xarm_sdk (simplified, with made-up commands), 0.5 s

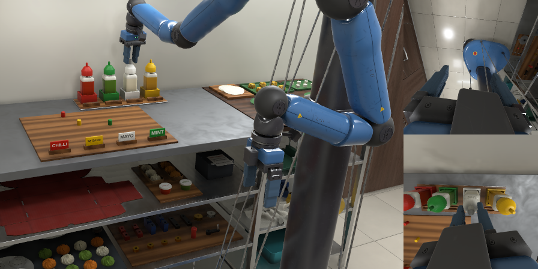R 266 -827 173, 5 -17 -98, -96 -29 0, 30. L 222 216 114, 0 0 -100, 0 -100 0, 94. Base. Camera 779 1113 673, -37 -85 -38, -92 38 7
right.set_servo_cartesian([266.3, -826.7, 173.0, 179.9, -10.3, -72.9])
right.set_gripper_position(267)
left.set_servo_cartesian([221.9, 215.7, 114.2, -180.0, 0.0, 0.0])
left.set_gripper_position(850)
base.move(0.0, 0.0, 0.0)

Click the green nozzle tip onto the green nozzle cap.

right.set_servo_cartesian([282.9, -796.1, 220.5, 179.9, -10.4, -70.3])
left.set_servo_cartesian([221.9, 215.9, 114.1, -180.0, -0.1, 0.0])
base.move(0.1, 0.0, 0.0)
